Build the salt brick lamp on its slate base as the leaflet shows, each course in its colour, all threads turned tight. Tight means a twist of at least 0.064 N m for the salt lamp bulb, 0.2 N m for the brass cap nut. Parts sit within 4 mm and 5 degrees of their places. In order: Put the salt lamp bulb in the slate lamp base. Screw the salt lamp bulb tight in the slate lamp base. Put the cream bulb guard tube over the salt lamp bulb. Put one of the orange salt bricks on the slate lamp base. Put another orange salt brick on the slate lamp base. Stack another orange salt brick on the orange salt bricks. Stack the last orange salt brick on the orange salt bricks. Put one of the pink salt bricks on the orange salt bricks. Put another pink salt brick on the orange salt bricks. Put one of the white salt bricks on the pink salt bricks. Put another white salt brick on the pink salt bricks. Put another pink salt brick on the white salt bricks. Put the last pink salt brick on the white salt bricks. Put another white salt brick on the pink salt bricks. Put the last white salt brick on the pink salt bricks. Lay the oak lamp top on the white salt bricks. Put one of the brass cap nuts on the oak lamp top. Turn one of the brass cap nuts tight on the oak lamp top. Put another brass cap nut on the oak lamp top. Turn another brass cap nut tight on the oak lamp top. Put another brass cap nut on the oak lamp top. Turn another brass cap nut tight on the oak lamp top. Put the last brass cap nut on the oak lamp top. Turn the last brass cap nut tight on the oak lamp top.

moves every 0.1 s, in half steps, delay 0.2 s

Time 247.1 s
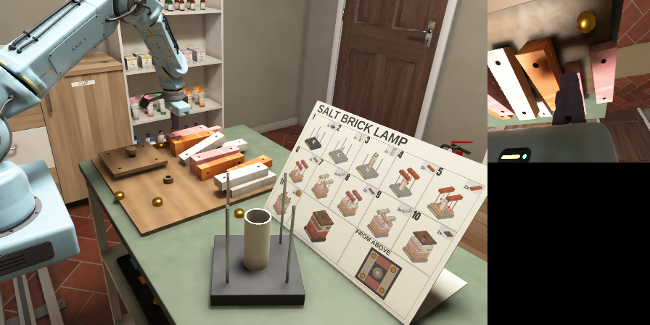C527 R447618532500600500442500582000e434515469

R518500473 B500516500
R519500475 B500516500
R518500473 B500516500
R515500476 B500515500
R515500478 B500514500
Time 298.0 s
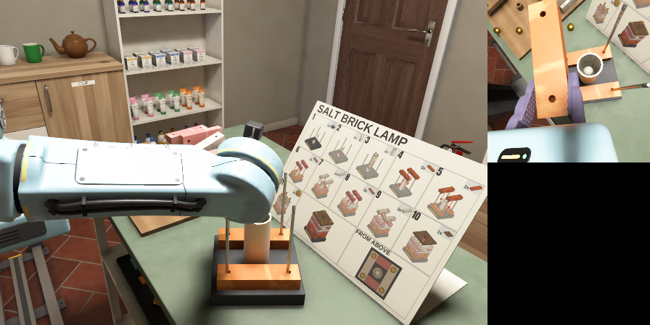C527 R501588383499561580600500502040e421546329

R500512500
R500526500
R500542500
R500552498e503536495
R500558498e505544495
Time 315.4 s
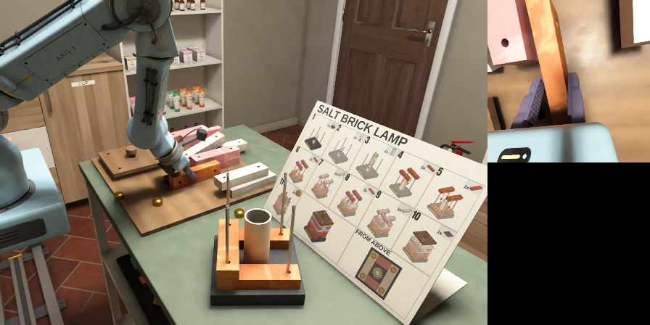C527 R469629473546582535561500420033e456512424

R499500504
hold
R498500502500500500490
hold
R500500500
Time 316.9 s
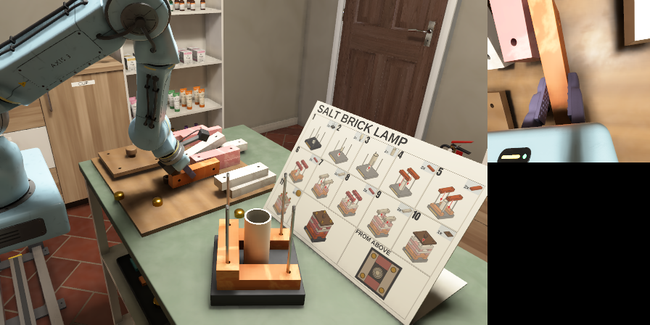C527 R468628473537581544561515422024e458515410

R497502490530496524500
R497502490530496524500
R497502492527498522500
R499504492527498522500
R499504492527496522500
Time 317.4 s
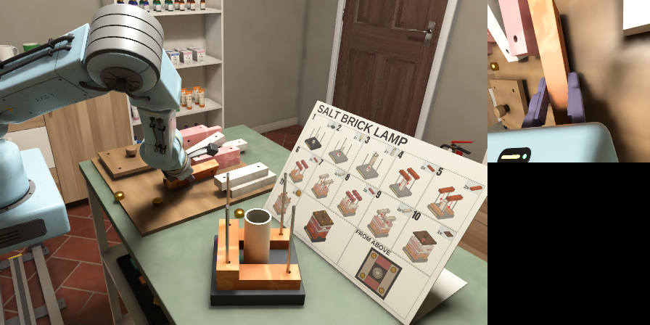C527 R467629471518573565556547432024e459530382

R499504490529496522500
R499504490527498522500
R499504490525498519500
R499504494520498515500
R501502494514498510500
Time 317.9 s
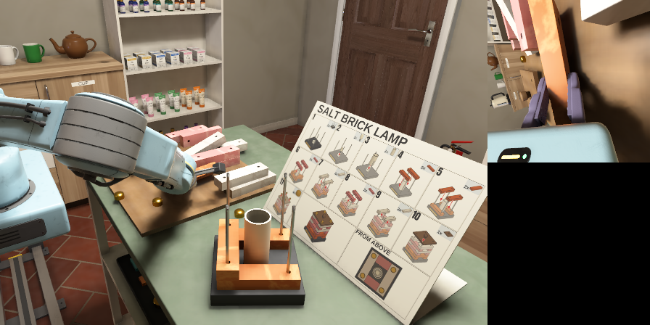C527 R467630468502556583545573449024e455553360

R500500498507500505500
hold
hold
hold
R500502500
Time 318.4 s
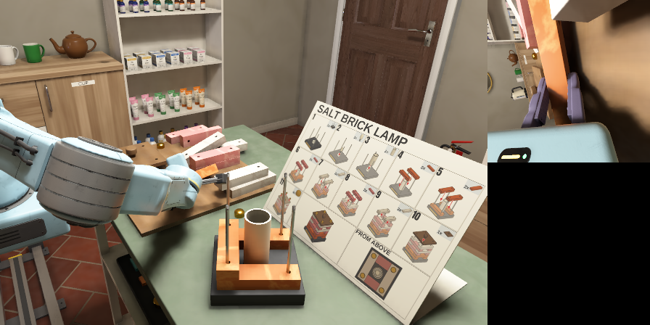C527 R467631467497547588539582457024e451563354

R500506500
R500508500
R500508500
R500498500
hold
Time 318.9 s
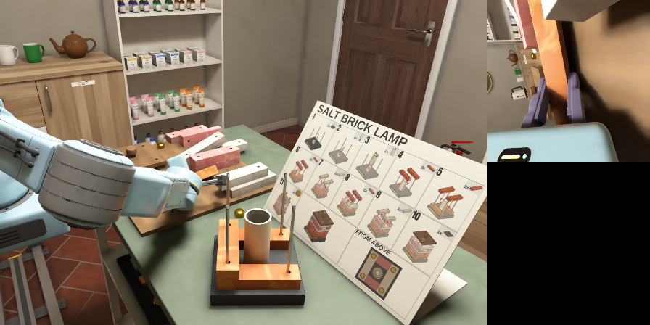C527 R467632467497547588539582458024e451564354

hold
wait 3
R500500500502500500510
hold
hold
hold
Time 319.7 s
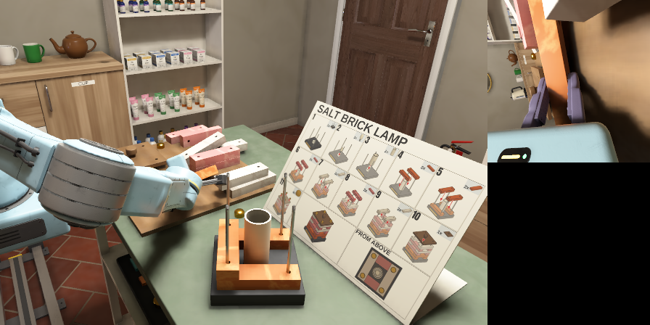C527 R467632467497547588539582458025e451564354

hold
hold
R500498498
R499496496
R501494492
R501494490
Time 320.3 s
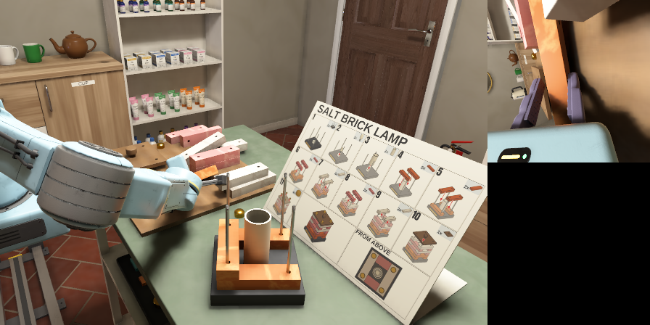C527 R467632467497547588539582458035e451565354

R500492488
R500492488
R500490486
R500484486
R499472482
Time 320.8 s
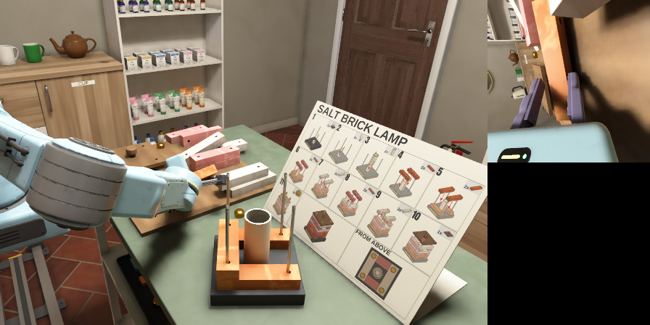C527 R467630464497547588539582458035e450563351

R501464480
R501462480
R500466486
R501480492
hold
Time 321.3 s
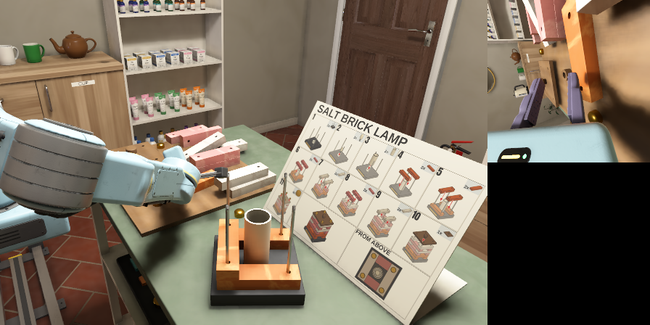C527 R467621459497547588539582458035e446555348

R500500500
hold
R500500500498500500514
R500502500495500497500
R500502500493500491500
R500504500488502484500
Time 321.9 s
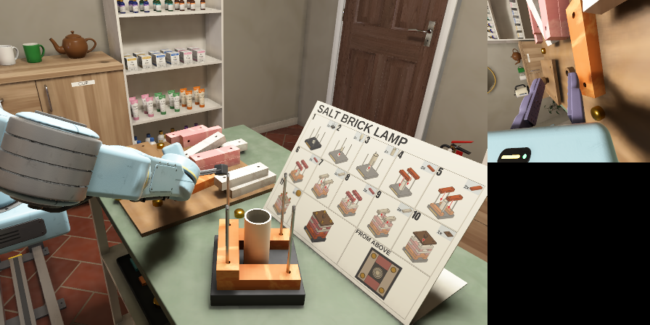C527 R467620458497547588539581457038e445551348

R498504500485502478500
R500504498482502474500
R500504498480504475500
R500504500480504475500
R500504500480502473500
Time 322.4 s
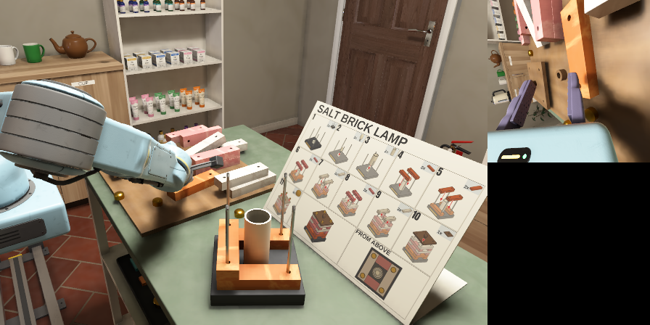C527 R467621458507557582551568448049e446543352

R500504498480502473500e513446551
R500504498480504475500
R500502500480504475500
R500502500480502475500
R502502498480502473500
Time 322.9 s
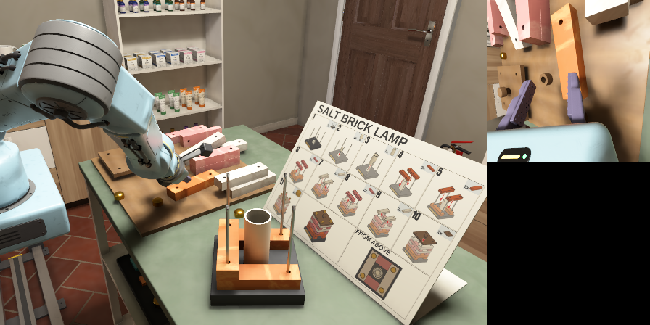C527 R467622458525567569563543435049e450529364

R502502498480504473500
R500502498480504475500
R500500498482502476500
R502500498485502482500
R500500500490502487500
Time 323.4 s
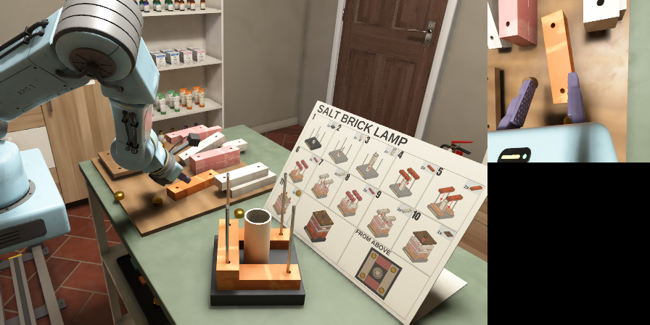C527 R467622458545570555569513428049e454521380

R500500500495502493500
hold
hold
hold
R500516502
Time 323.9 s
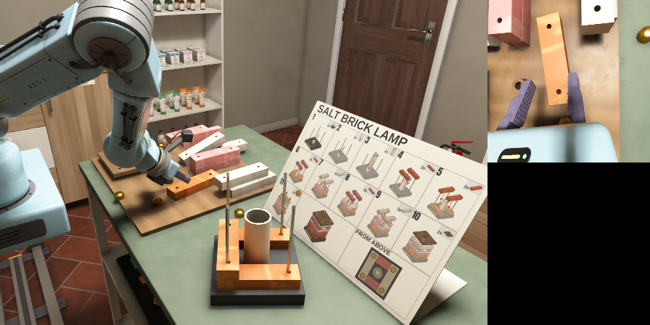C527 R467622457553569549568500427049e456521386

R500530502
R502538500
R500540500
R500534500
R500522500
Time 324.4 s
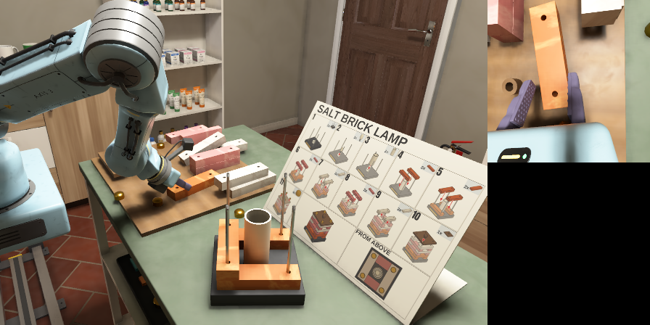C527 R467629457553569549568500427049e459527386

R500510500
hold
hold
hold
R498500502500500500484
R496500503
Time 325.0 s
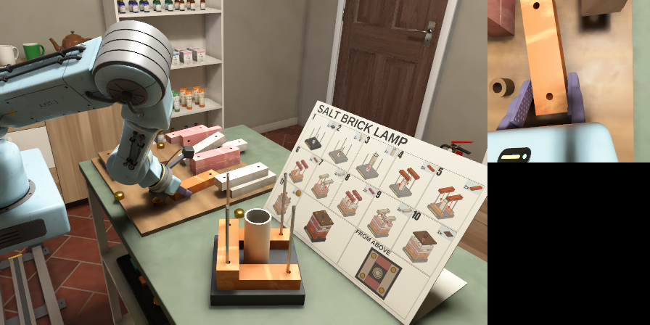C527 R467633457553569549568500427049e462534385

R496500503
R498500502
hold
hold
R500500500500500500490
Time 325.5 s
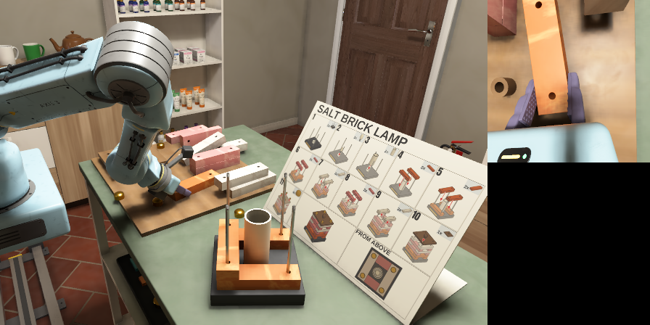C527 R467633458553569549568500427040e462534386

hold
hold
hold
hold
R500490500
R500478498
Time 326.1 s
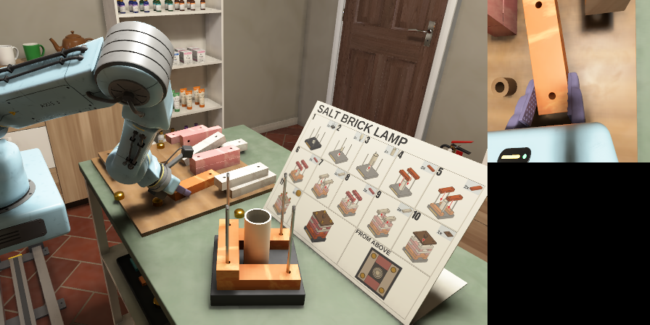C527 R467633458553569549568500427040e462534386

R503460495500498500500
R507448489502494500500
R515436480502488500500
R524428466502484500500
R532424457502480498500
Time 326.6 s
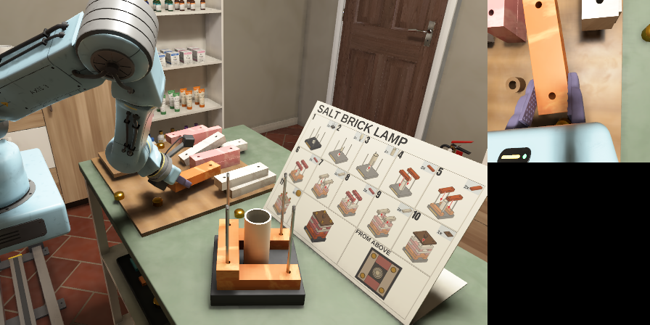C527 R469622456550570551572500430040e454519383

R536426453502478498500
R541428448502476500500
R542432443500476500500
R546434439500476500500
R548438439502478500500
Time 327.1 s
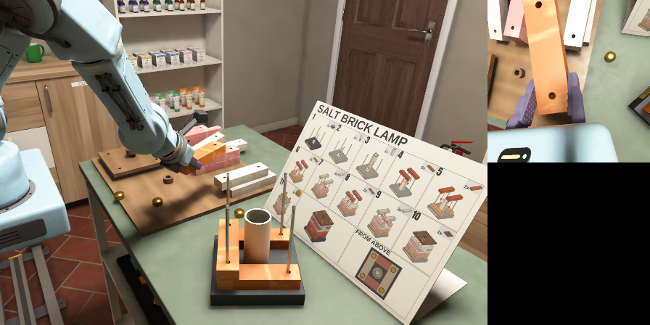C527 R477604444539570560584500445040e437505368

R551442434502478498500
R551446434502476498500e469554426
R553452430502476500500e481560438
R556458427502478500500e494558454
R557466429502478500500
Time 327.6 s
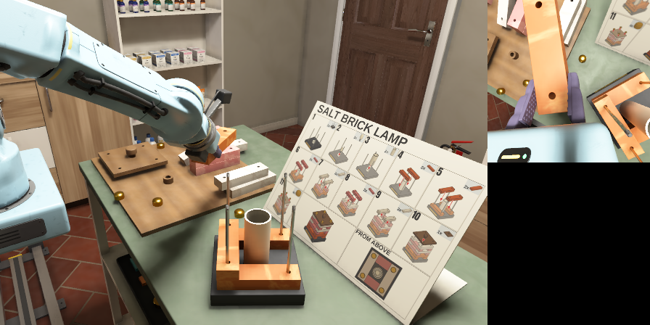C527 R490588426525570567594500466040e422512346

R558472425502478500500
R560478425502478500500
R560482425502476500500e537546503
R558490427502478500500
R555494432502480500500
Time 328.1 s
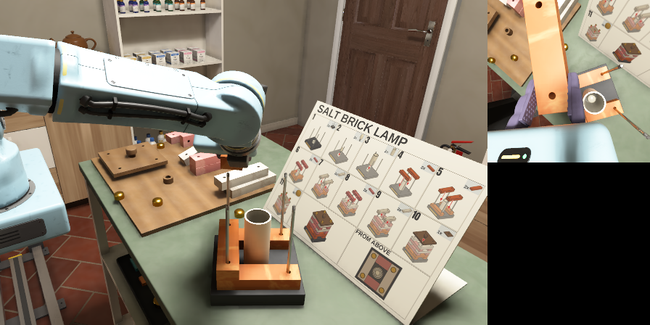C527 R505580405509570571599500487040e424525340

R543496447502484500500
R529498466502490500500
R516498482
hold
R502502502
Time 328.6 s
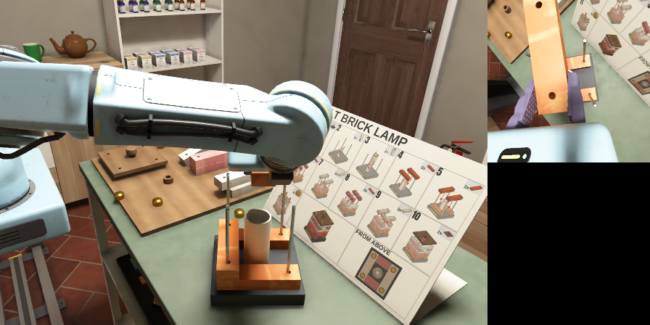C527 R516579390498569572600500503040e435533344

hold
hold
hold
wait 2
R517504490
R536510481502500500500
